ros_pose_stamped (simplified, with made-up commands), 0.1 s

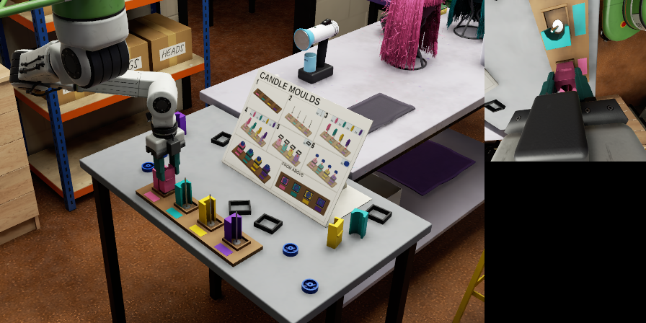R 565 111 945, 0 0 -100, -100 0 0, 37. Base. Camera -291 -1131 1944, 57 62 -54, 74 -67 0
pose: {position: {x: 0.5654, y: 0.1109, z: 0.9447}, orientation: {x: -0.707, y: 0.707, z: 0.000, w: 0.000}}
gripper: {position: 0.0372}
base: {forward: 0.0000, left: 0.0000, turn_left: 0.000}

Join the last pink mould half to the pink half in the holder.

pose: {position: {x: 0.5650, y: 0.1145, z: 0.9423}, orientation: {x: -0.707, y: 0.707, z: 0.000, w: 0.000}}
gripper: {position: 0.0278}
base: {forward: 0.0002, left: 0.0000, turn_left: 0.000}
